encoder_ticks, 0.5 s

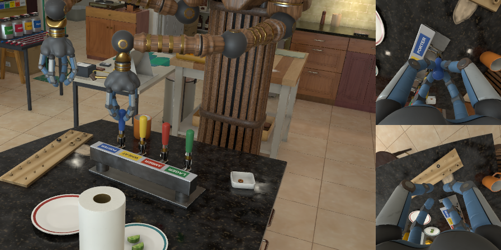R joints 53 105 -103 75 -73 82 91, 783 -471 303, 0 0 -100, -31 95 0, 41, tips 0 -31 179, 30 0 179, 0 30 178, -31 0 179. L joints -5 87 -88 53 86 -90 128, 784 -170 227, 0 0 -100, -34 -94 0, 25, tips 0 22 179, 22 -1 179, -1 -23 180, -23 1 180. Torso joints 478. Base. Camera 2074 653 860, -85 -36 -40, -42 90 8
2649,3239,873,2902,1222,2975,3084,41,0,-31,179,30,0,179,0,30,178,-31,0,179,1990,3040,1052,2648,3028,1022,3501,25,0,22,179,22,-1,179,-1,-23,180,-23,1,180,478,0,0,2048

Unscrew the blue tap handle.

2649,3239,873,2902,1222,2975,3084,41,0,-31,179,31,0,179,1,30,178,-32,1,178,1993,3041,1048,2655,3030,1027,3151,36,0,28,179,28,-1,179,0,-28,179,-28,0,179,478,0,0,2048
